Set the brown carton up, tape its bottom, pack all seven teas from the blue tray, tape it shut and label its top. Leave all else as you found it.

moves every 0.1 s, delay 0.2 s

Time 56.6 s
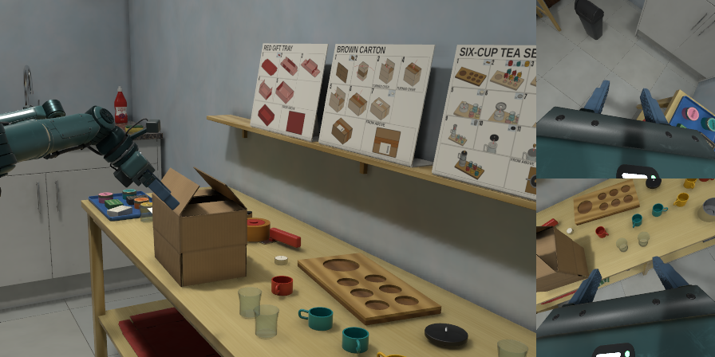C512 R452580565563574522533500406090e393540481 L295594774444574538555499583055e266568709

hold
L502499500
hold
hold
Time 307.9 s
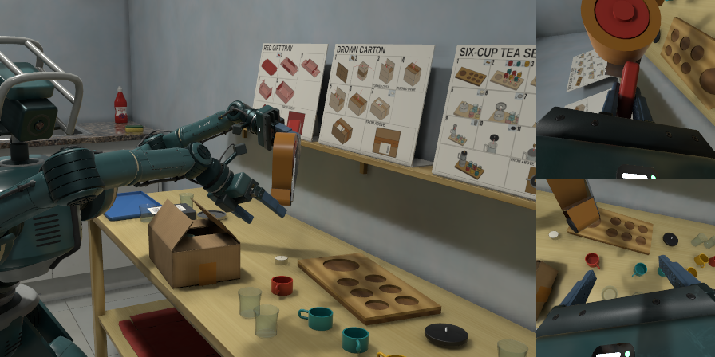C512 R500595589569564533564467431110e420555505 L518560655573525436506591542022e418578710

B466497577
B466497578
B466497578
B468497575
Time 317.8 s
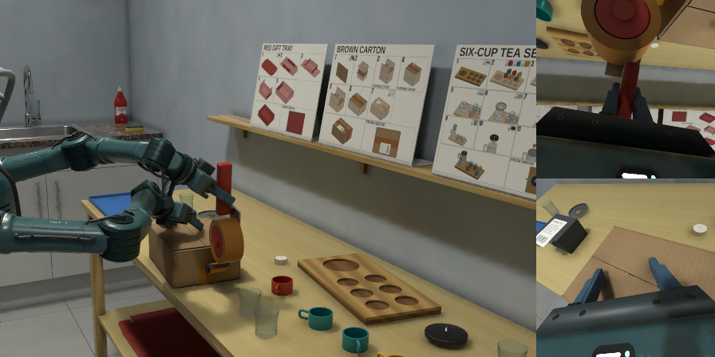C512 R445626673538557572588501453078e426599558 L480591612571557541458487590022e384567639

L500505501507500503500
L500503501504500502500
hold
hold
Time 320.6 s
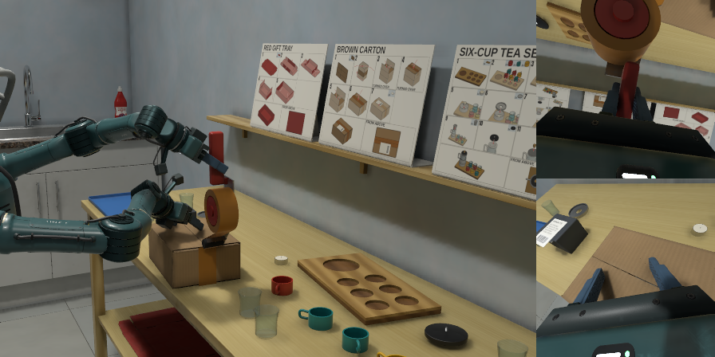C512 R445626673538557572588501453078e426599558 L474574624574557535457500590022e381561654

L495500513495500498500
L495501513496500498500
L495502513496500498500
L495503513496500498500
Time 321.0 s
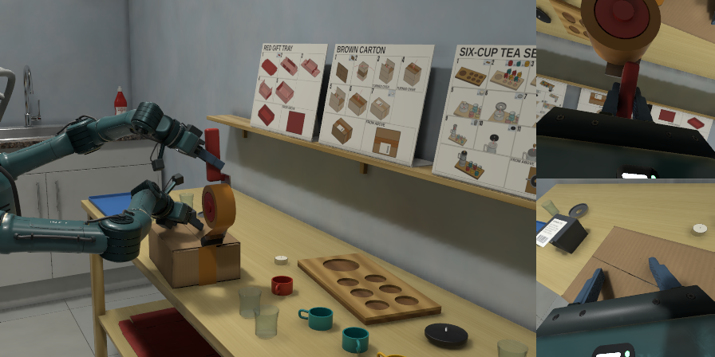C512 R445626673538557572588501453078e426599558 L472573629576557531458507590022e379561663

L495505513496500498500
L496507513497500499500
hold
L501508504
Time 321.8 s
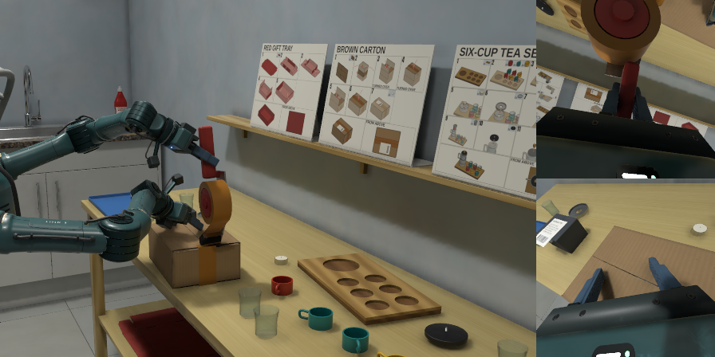C512 R445626673538557572588501453078e426599558 L468572635578556527458515590022e376563674

R477496482499515500500 L493504520498499500500
R475493479500513500500 L493503517498499500500
R471493470499506500497 L495503514499500500500
R468497463498499501500e506496475 L495503512499500500500
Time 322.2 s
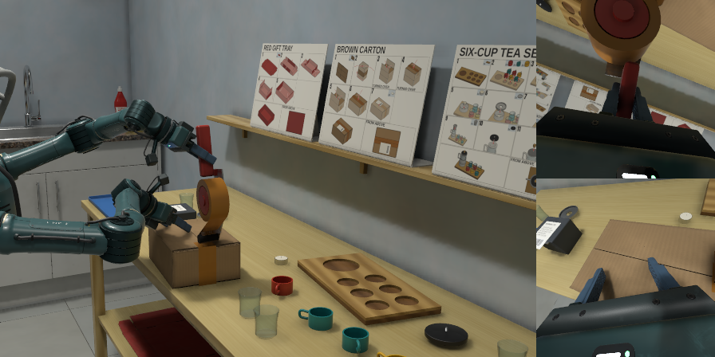C512 R437625667550558564579500438075e426600558 L466572642579556525458519589022e374563679

R469499458497495502497 L495503512499500500500
R474499456496494503500 L494503513498500500500
R489499454494492504497 L494504515498500500500
R503501452493490504500 L493504516498500500500
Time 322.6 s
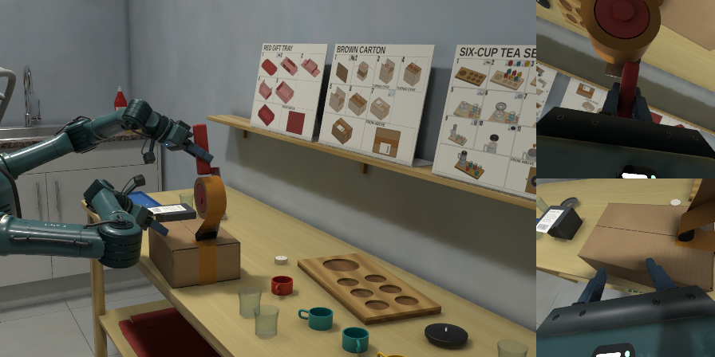C512 R423623648547561563580500440069e428599545 L463572648580556524458522588022e370565687

R512501449493489504497 L492504518498500500500
R515501450493489504500e491489439 L491504520498500499500
R519501455494489504497e488488445 L491505522497500499500e488513519
R522503463494489504500 L490506524496500499500e485513520
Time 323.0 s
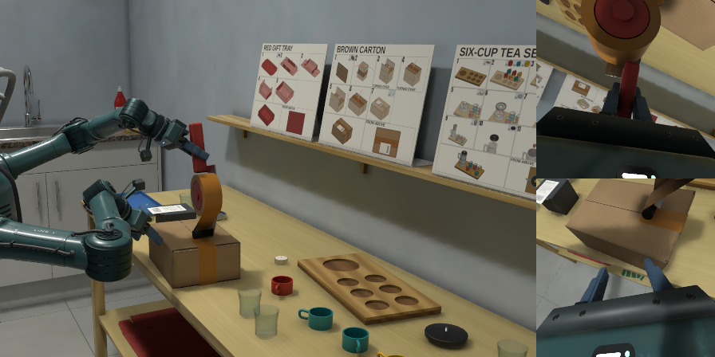C512 R426623629536569563587499451063e428597526 L460572654580555522459526588022e366566692

R526505474495491503497 L488507528495500499500
R526506485497493502500 L486508532495500498500
R528507491498494501497 L486508535494500498500
R529507494498494500500 L486509535494500498500
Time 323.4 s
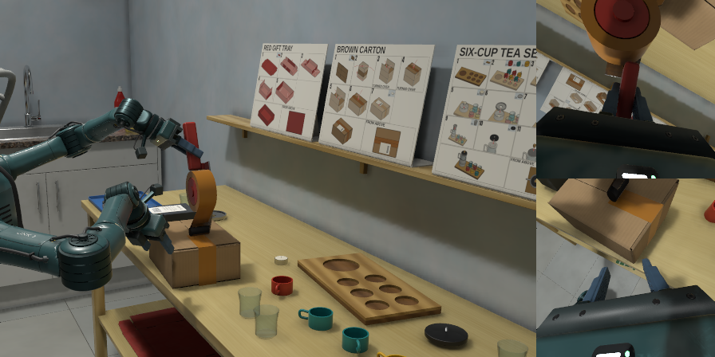C512 R436625615523575562594500465057e423593507 L455573665583554517460534585022e359571701

R530508497498495500497 L485510535494500498500
R529508501498496500500 L485511534494500498500
R529508506499496500497 L485512535493500498500
R527508511500497500500 L485514535493499498500
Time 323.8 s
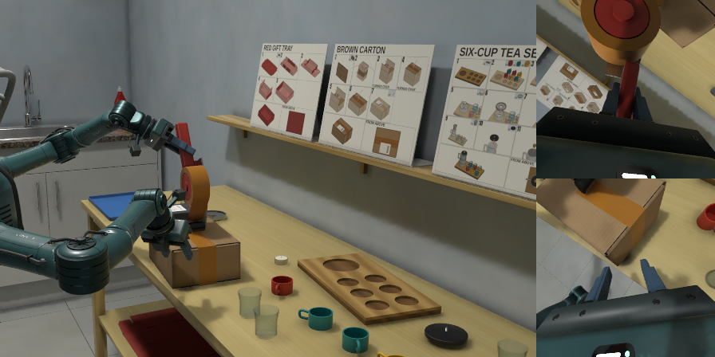C512 R448628613518577561596500472051e422594506 L448574679586550510463547580022e346577711

R526508515500498500497 L485515534493499497500
R526508517 L485515534493500497500
R523508517501499500497 L486516534493500498500
R518507515 L486516534493500498500
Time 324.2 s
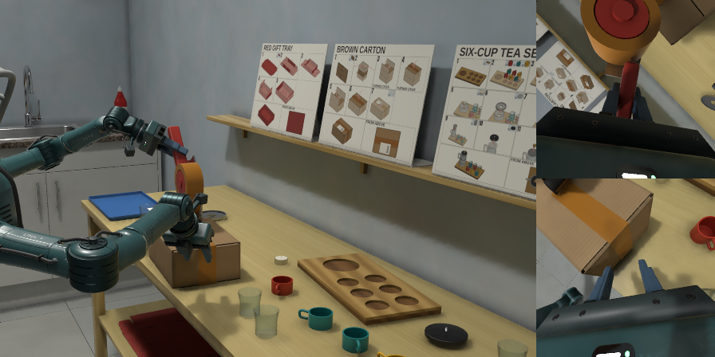C512 R460631619515577562597500477045e425597513 L442578693589545503467561572022e332584718

R512506511500500499497 L487516530494500498500
R507504508500500499500 L489516526495500499500
R502503506500500500497 L490517523495500499500
R500503505 L490517523495500499500
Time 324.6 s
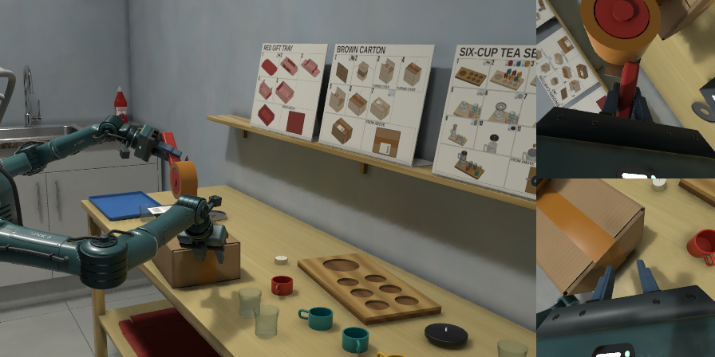C512 R467634625514577562597500478039e427599522 L435582707593538496472574561022e315590721

R498503505500500500497 L490517524495500499500
R498503504 L491516523495500499500
R499502502500500500497 L494512515
hold
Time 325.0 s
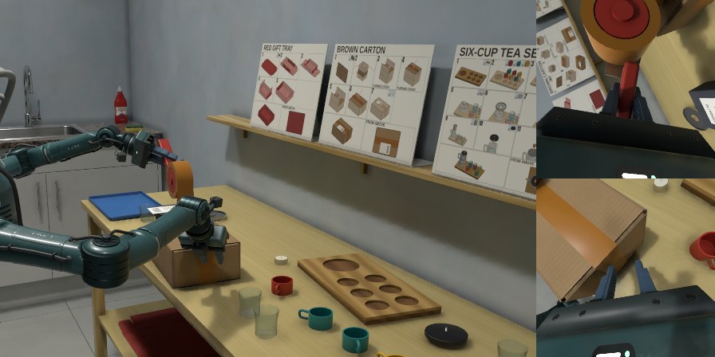C512 R466635627514577563597500478033e427599524 L431587716594532492477582552022e308591722

R501500500500500500497
L501506501503500502500
R500500501500500500497
hold
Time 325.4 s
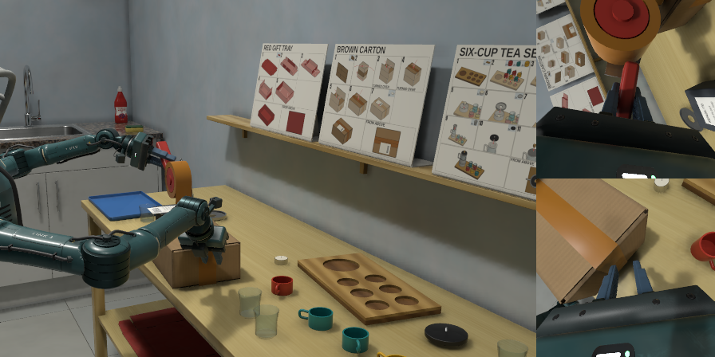C512 R466636627514577563597500478027e427599524 L430588718595531491478584550022e306592721

R500500500500500500497
hold
R500501500500500500497
hold
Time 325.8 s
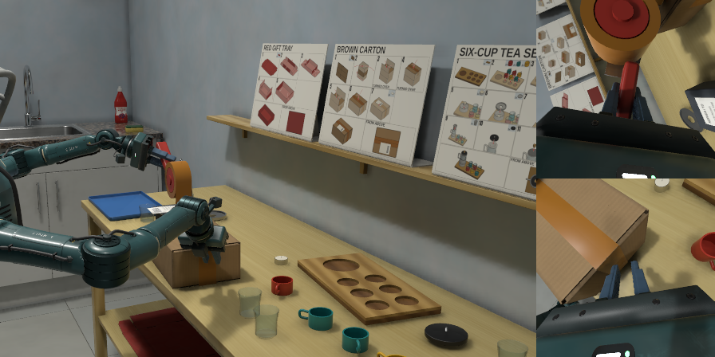C512 R466635627514577563597500478021e427599524 L430588718595530491478584550022e306592721

R500501500500500500497
hold
R501500500500500500497
hold
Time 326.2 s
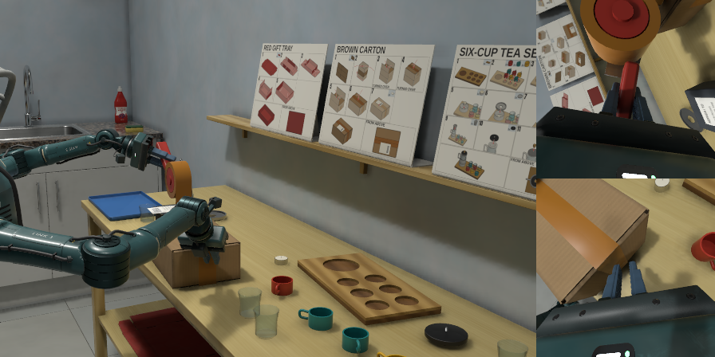C512 R466636627514577563597500478015e427599524 L430588718595530491478584550022e306592721

R500500500500500500497
hold
R500500500500500500497
hold
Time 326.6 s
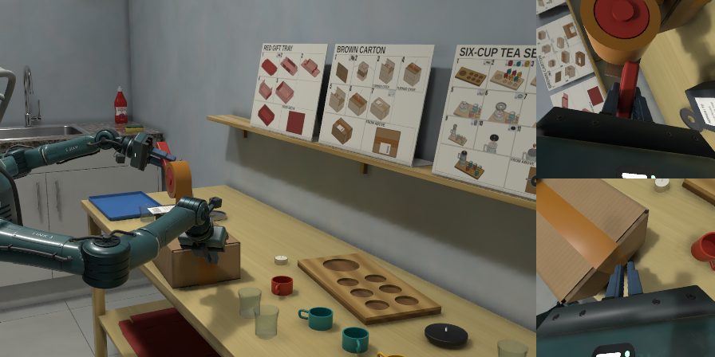C512 R466636627514577563597500478008e427599524 L430588718595530491478584550022e306592721

L499506502
R500501501 L496509506501500501500
R499501502 L493512510499500501500
R498500503500499500500 L492512512499500501500
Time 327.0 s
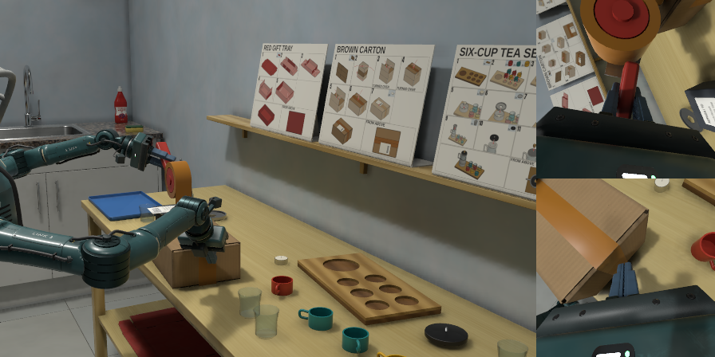C512 R466636627514577563597500478000e427599524 L429589719595529491478585548022e304592721

R498500502 L492512512499499501500
R498500502 L492512513499499500500
R498500502 L493512513499500500500
R499500502 L493511513498500500500
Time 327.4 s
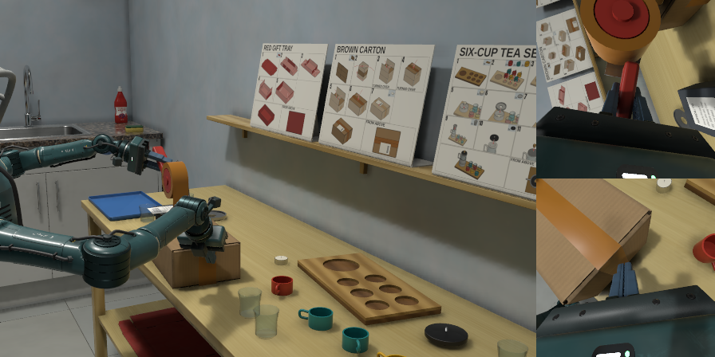C512 R465636628514577563598500479000e427599524 L426591723596526490480588542022e301593721

R499500501 L493511512498500500500
L493511513498500500500
L494511513497500500500
L495511512497500499500
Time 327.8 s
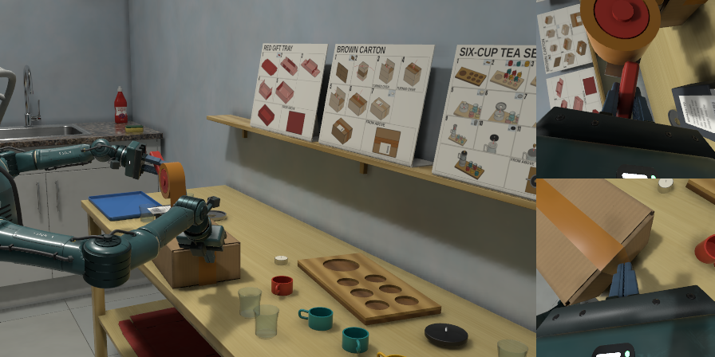C512 R465635629514577563598500479000e427599525 L423595728597522488483592536022e297593720

L495510512498500499500
L494511512498500499500
L495512510498500499500
L497512506497500499500
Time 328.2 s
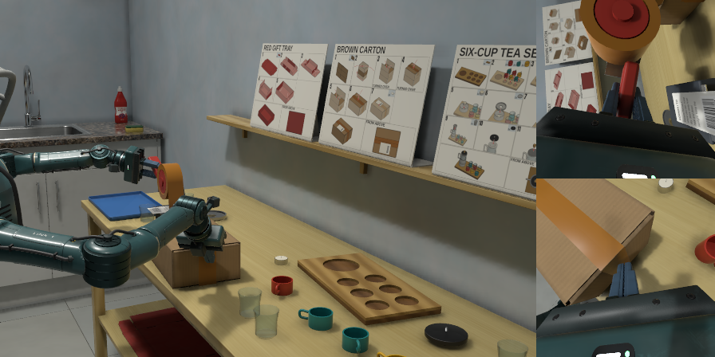C512 R465635628514577563598500479000e427599525 L421599734597518487486595529022e295594720

L498512504497500499500
L500514500498501499500
L502512496498500498500e502512499
R500500500 L504505492e501516498
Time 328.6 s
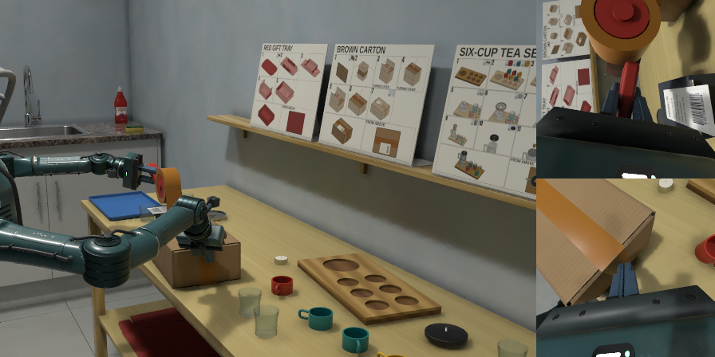C512 R465636629514577563598500479000e427599525 L419605737598517486487596526022e294595720

L505503489
hold
hold
L503497495495501498500
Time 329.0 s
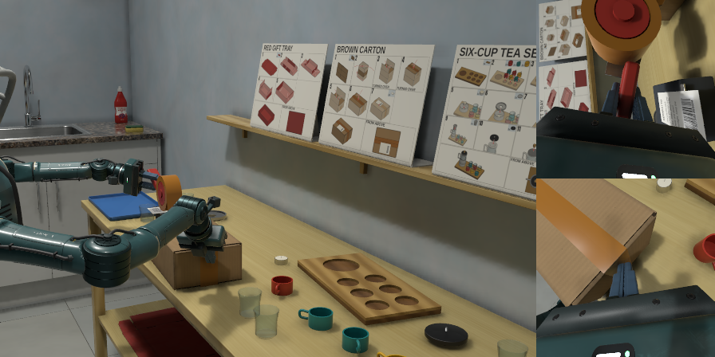C512 R465636628514577562598500478000e427599524 L420609735598517487487595527022e294599719

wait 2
L503502495
L502508495
L502511496e502514498
L503510496e503516498
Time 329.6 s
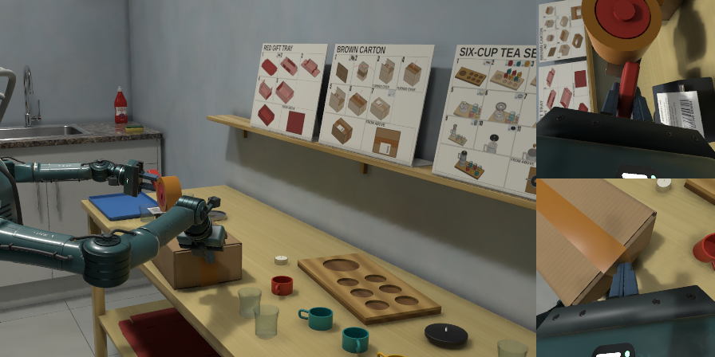C512 R465636628514577562598500478000e427599524 L420611735598517487487595527022e294600719

L503511496e502517497
L503507494497500499500e502515497
L506494487504501503500e503501500
L511479479511501506500e507486504
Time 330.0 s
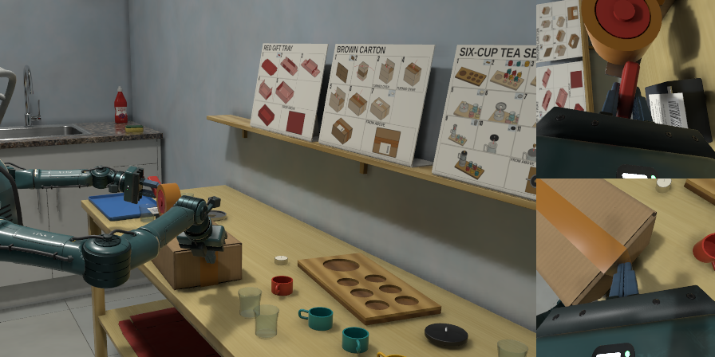C512 R465636628514577562598500478000e427599524 L420616735598517487487595527022e295604719

L513469475514500507500e511483505
L513466474515500507500e514489504
L513464474516501508500e520495503
L514463475517501508500e528497503
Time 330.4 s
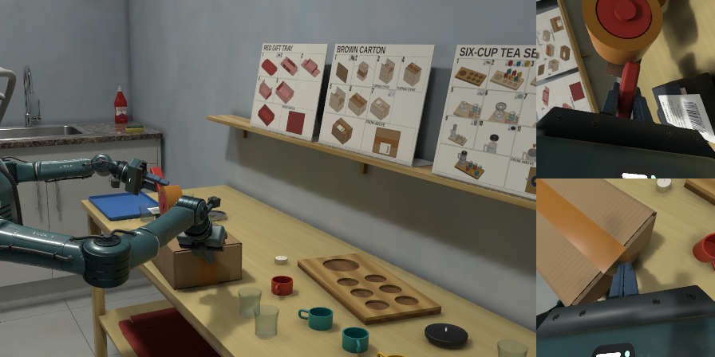C512 R465636628514577562598500478000e427599524 L424608728595531492477585547022e297600720

L514466473518500507500
L515472469519500507500
L516475467519500508500
L517475466518500508500
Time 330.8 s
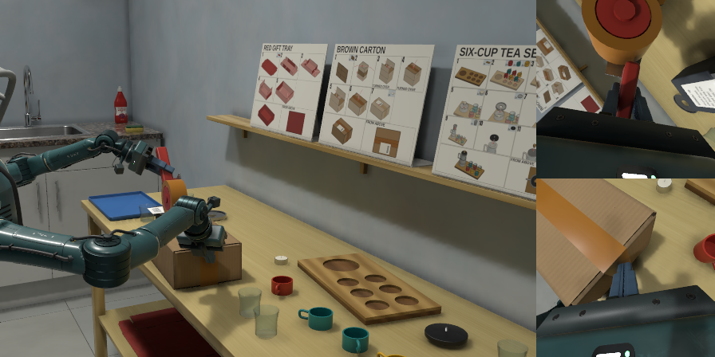C512 R465636628514577563598500478000e427599524 L429595716589545503466563570022e308598721

L513481474512500505500
L507491487
hold
hold
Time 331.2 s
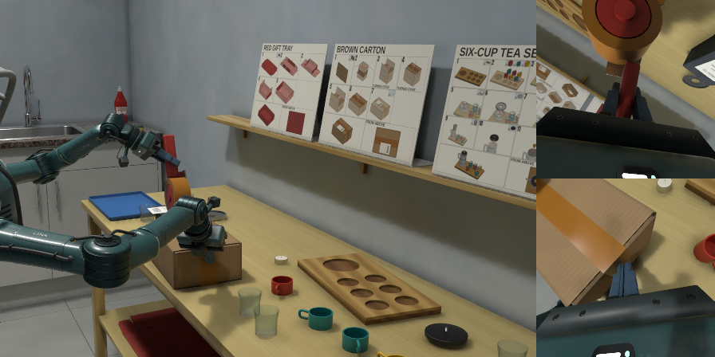C512 R465636628514577563598500478000e427599525 L435587705583554516459537584022e327595719

R499500500 L500497499
R502500494 L496495509494500496500
R504499487501499500511 L490492520492500495500
R499494481503501499500 L486488528490499495500
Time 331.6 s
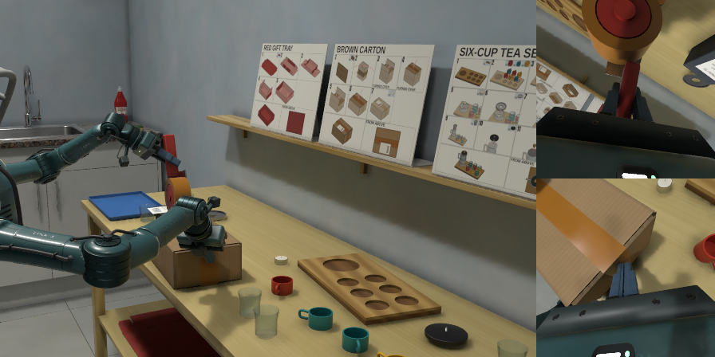C512 R465636628514577563598500478000e427599524 L435587705583554515460538583022e328595719

R491488477505503498530 L485483531488499494500
R480479473509505497500e486495455 L484476534485499492500
R471471470512506497540e480493448 L483471535482499491500
R472471466511510498500 L483468531482499491500
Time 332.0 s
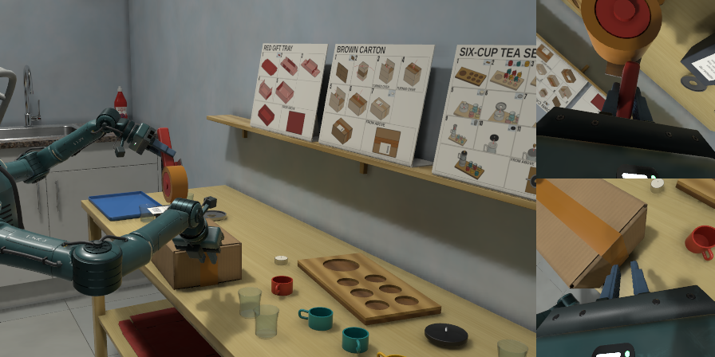C512 R464632619517573567597499476024e425599516 L429581717587548507463554576022e319595721

R479475463508515499500 L484471524483499491500
R490482465504518500500 L488479514486500493500
R499488468501520501500 L491484506489500494500
R506493467498523503500 L494487500490499495500
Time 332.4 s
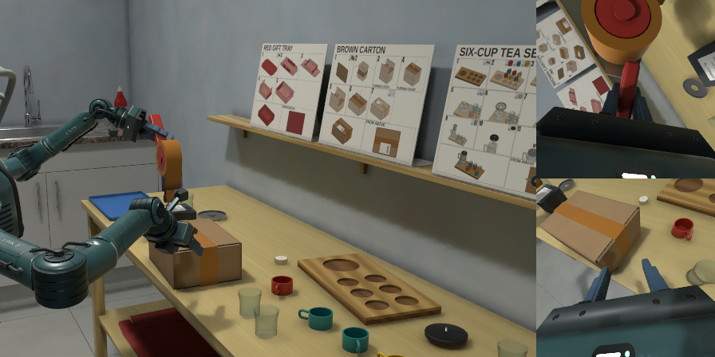C512 R453620604532562572591501459060e416596495 L422569729593538497471575559022e311593721

R510496465496526505500 L494489496491499496500
R513497464495528505500 L494490494491500496500
R513497463495528505500 L494490493491500496500
R512498463494528506500 L494490492491500496500
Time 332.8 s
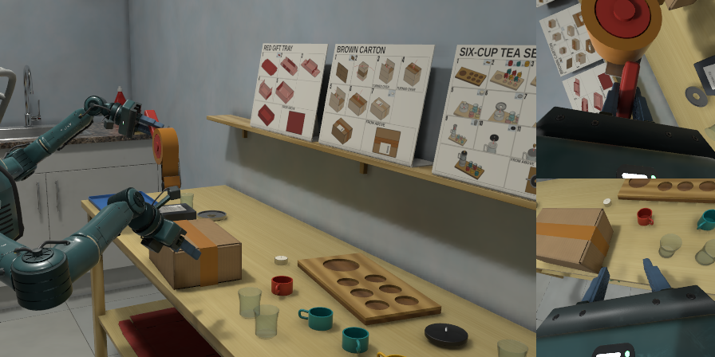C512 R457618590551566554571503430060e411593488 L419564729595531493476584548022e309593721

R511498464494527506500 L494490492492500495500
R507498478497517503500 L496494495494500497500
R502500493499506501500
hold
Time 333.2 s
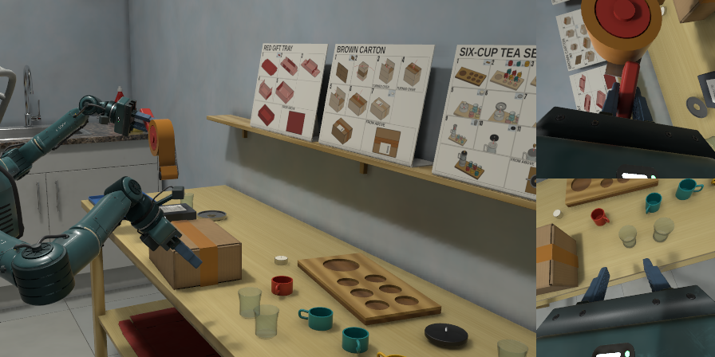C512 R462617575562574526539500408060e411591488 L416560726596525489481590539022e305593721

R500500500
B501500499
B503500494
B507500484
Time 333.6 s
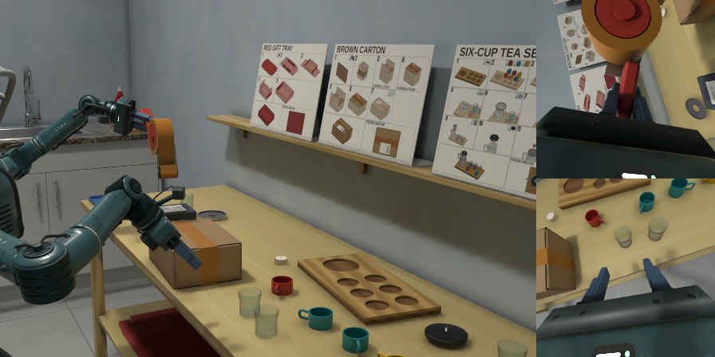C512 R462617574562574525537500407060e412591488 L416560726596525489481591538022e305593721

B512500472
B517499461
L501499500 B521499450
B525499441
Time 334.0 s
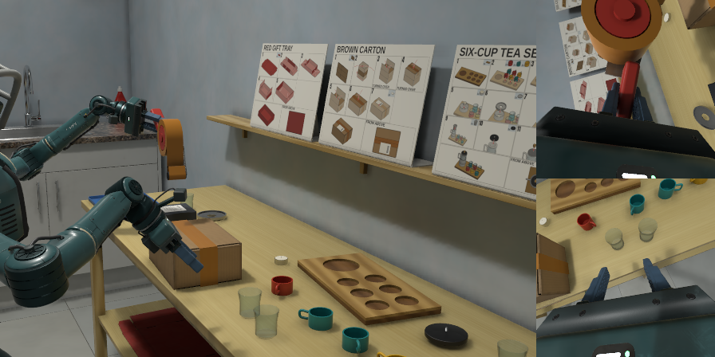C512 R464616567564574521531500405060e410591485 L428560721595525483483591539022e313593723

B528498434
B531498429
B532498425
B533498422
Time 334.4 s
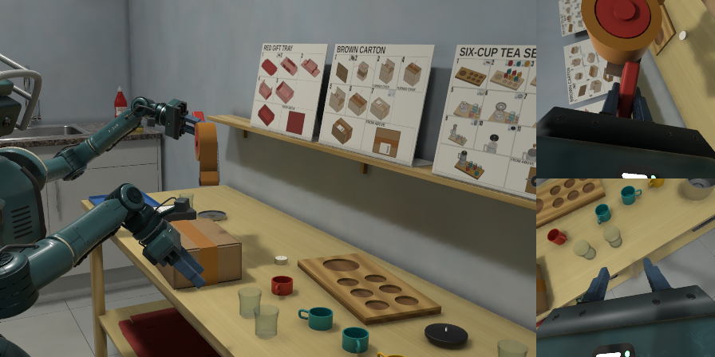C512 R469617544566574509513500401060e401591474 L461560703591525466491591541022e347593725

B533497421
B533497423
B532498426
L499498500498500499500 B529498431
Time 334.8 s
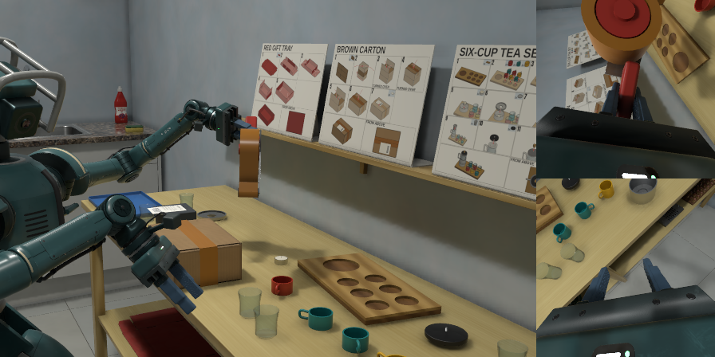C512 R469617514567574493490500401060e387591462 L498560670580525446500590543022e391593718

B526498438
B523499446
B519500456
B514500467
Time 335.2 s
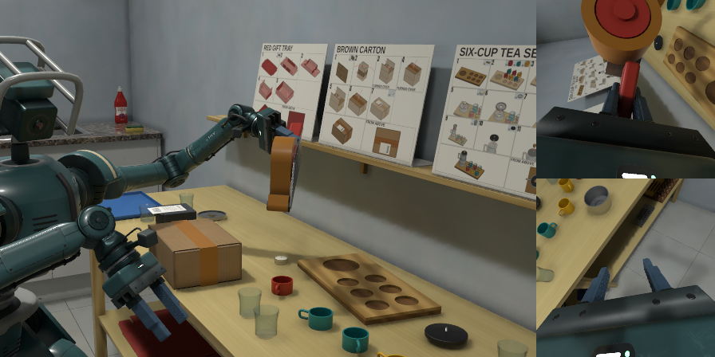C512 R464617488564574480470500405060e372591454 L523560635568524431510591541022e430593704

B509499477
B504500489
hold
hold
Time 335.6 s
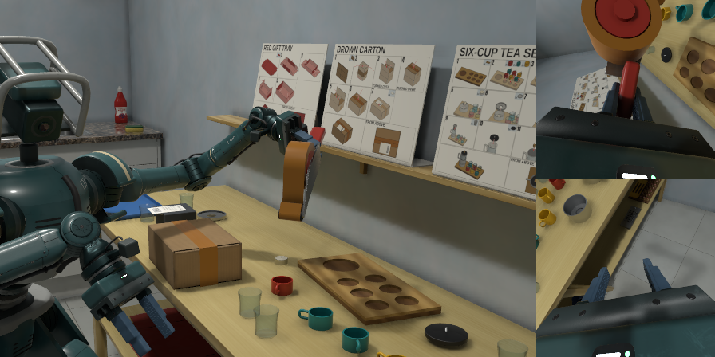C512 R459617477562574475462500408060e364591451 L532560618562524425513591540022e448593693

hold
hold
hold
L503508512496492510500
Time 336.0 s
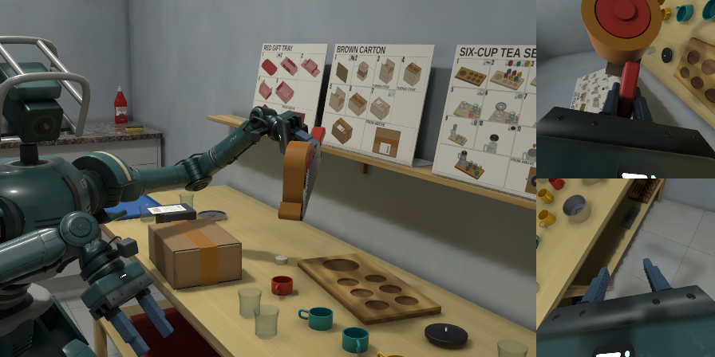C512 R459617478562574474462500408060e363591451 L532560619562524425513591540022e448593693

L507518524493485520500
L508522530492482523500
L507522530492482523500
L506521529491481524500
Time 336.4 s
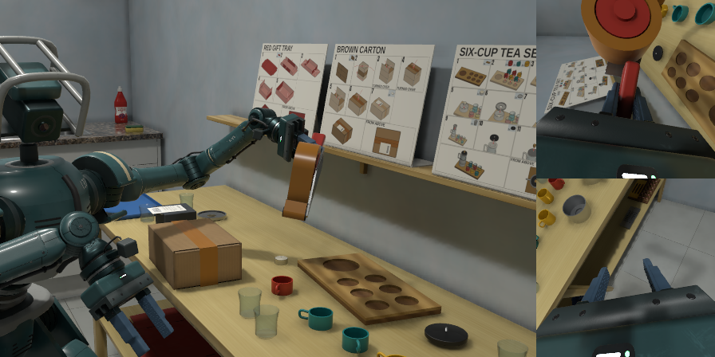C512 R459617478562574474462500408060e363591451 L534566625566532432491593535022e446592695

L506521528491481524500
L506521528491481523500
L505521527492482522500
L503521526491481521500
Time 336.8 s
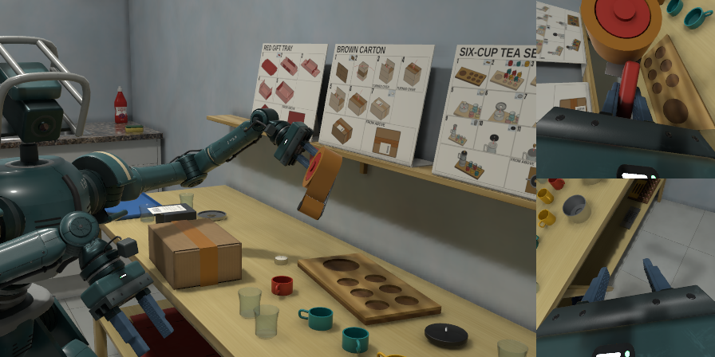C512 R459617478562574474462500408060e363591451 L537576638569549447451586517022e444591696

L500521524491479519500
L496520522492477515500
L493520519493476512500
L489519516493475508500
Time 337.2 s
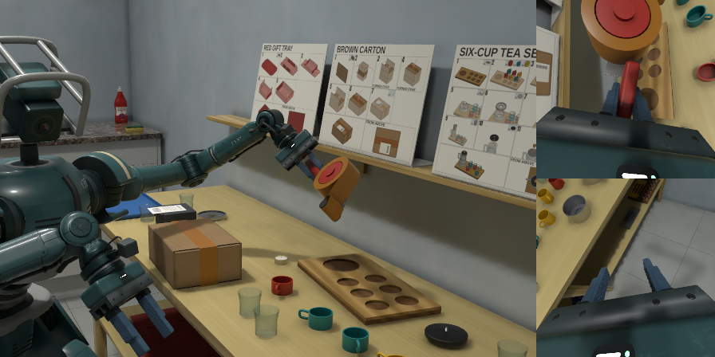C512 R459617478562574474462500408060e363591451 L538585649565565460427567489022e445591696

L487519514494474505500
L484519513494472503500
L482519512495471502500
L480518511495471502500
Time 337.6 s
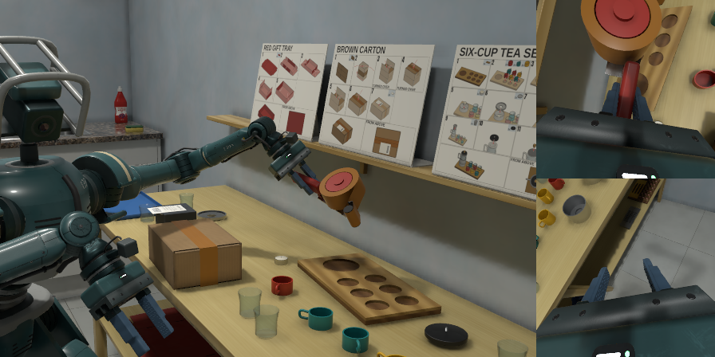C512 R459617478562574474462500408060e363591451 L534595655569570481430556455022e439589700

L479518510495470501500
L479518511496469500500
L480518512496469500500
L482518514495467498500
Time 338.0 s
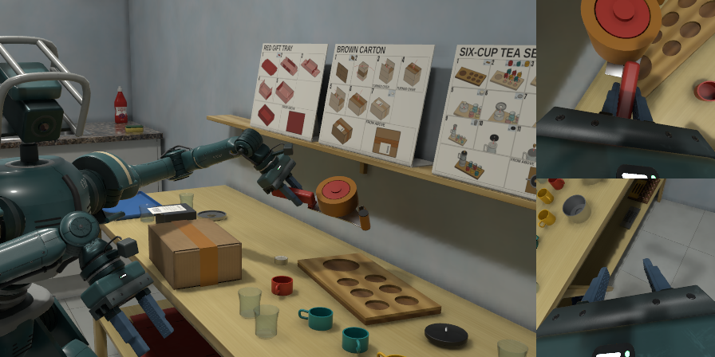C512 R459617478562574474462500408060e363591451 L525604660568573508456550425022e434588703

L483517515494466496500
L486514514494469496500
L489512513495472495500
L491510512496474494500
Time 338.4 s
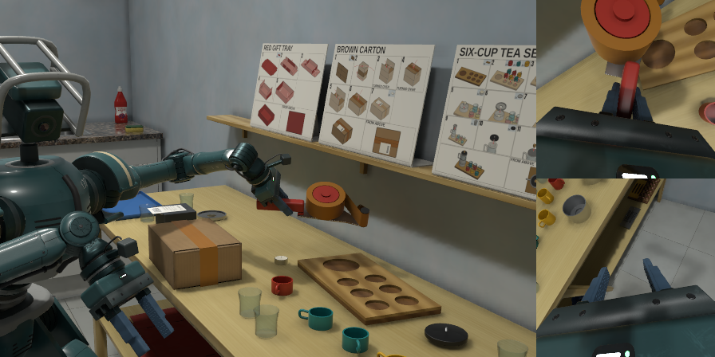C512 R459617478562574474462500408060e363591451 L518612667558574535498544410022e436590702

L492509513496475494500
L493508513496474494500
L493508514497473493500
L493509514497473493500
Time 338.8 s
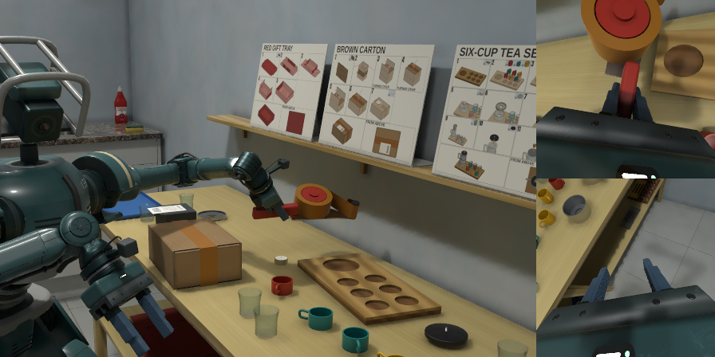C512 R459617478562574474462500408060e363591451 L514617672545574550536536414022e439592700

L493508515496472492500e507502495
L494508514496472492500e506500496
L494508514497472492500e506494497
L493509514497472492500e505489498
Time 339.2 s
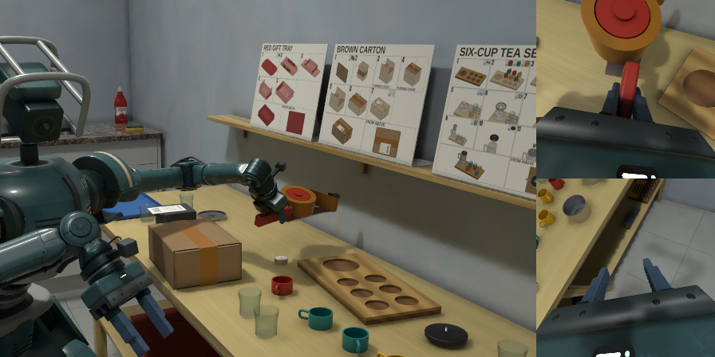C512 R459617478562574474462500408060e363591451 L511622679528575560572525435022e442595697

Re500499499 L493508514497472492500e504487498
L494508514498474493500e505490498
L496507514498475494500e505494497
Re500499499 L497507513498477494500e504497497
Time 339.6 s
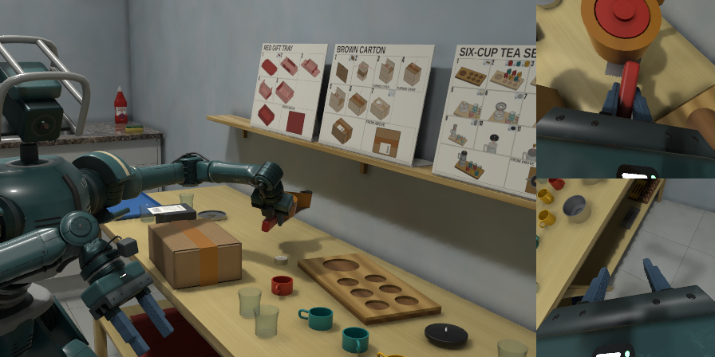C512 R459617478562574474462500408060e363591451 L508626685509577563595513470022e444591696

L497508514499477495500e504500497
L498510519500473495500e505501497
L499513526500468494500e507502494
L504515536501466495500e511503491
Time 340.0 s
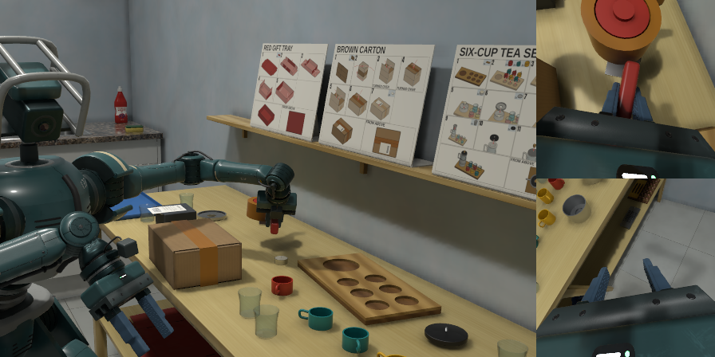C512 R459617478562574474462500408060e363591451 L507630691492581559600505506022e445589696

L509517541502468498500e517503484
L511521538502475499500e521505480
L510523529502483500500e520508478
L506523516502491501500
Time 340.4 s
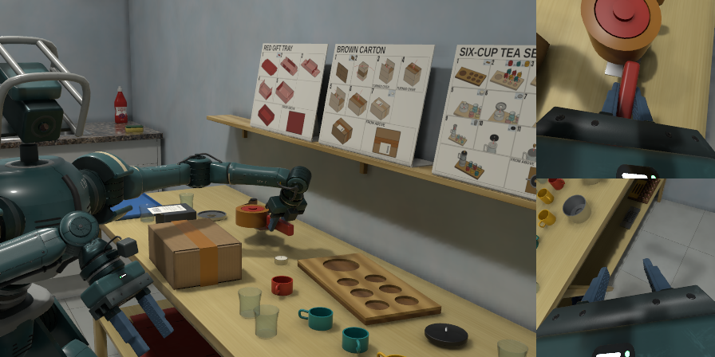C512 R459617478562574474462500408060e363591451 L510640708468583547583500556022e452591689

L503522506
L501518501
L500513500
L500506499
